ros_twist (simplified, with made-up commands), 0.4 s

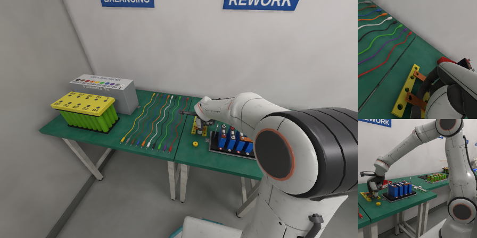R 622 177 6, -3 0 -100, 100 -7 -3, 6, tips 24 47 154, 25 85 157, 9 64 89, -14 61 80, -31 59 72. Base. Camera 23 176 626, 72 16 -67, 22 -98 0

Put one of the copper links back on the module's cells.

twist: {linear: {x: -0.009, y: -0.049, z: 0.180}, angular: {x: 0.00, y: 0.00, z: 0.00}}
gripper: {position: 0.000}
thumb: {thumb_x: 0.000, thumb_y: 0.000, thumb_z: 0.000}
index: {index_x: 0.000, index_y: 0.000, index_z: 0.000}
middle: {middle_x: 0.000, middle_y: 0.000, middle_z: 0.000}
ring: {ring_x: 0.000, ring_y: 0.000, ring_z: 0.000}
little: {little_x: 0.000, little_y: 0.000, little_z: 0.000}
cmd_vel: {linear: {x: 0.000, y: 0.000}, angular: {z: 0.000}}
